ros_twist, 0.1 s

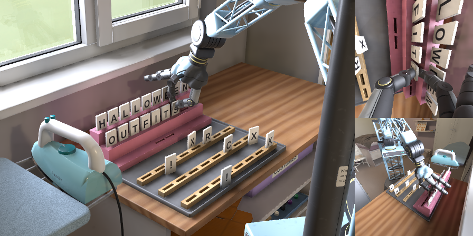R 907 216 115, 31 25 -92, 73 56 40, 1, tips 0 -7 175, 30 127 155, 0 17 180, -30 127 155. Camera -622 545 823, 88 -19 -44, -20 -98 2

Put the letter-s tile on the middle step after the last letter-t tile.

twist: {linear: {x: 0.000, y: 0.000, z: 0.000}, angular: {x: 0.00, y: 0.00, z: 0.00}}
gripper: {position: 0.000}
thumb: {thumb_x: 0.000, thumb_y: 0.000, thumb_z: 0.000}
index: {index_x: 0.000, index_y: 0.000, index_z: 0.000}
middle: {middle_x: 0.000, middle_y: 0.000, middle_z: 0.000}
ring: {ring_x: 0.000, ring_y: 0.000, ring_z: 0.000}
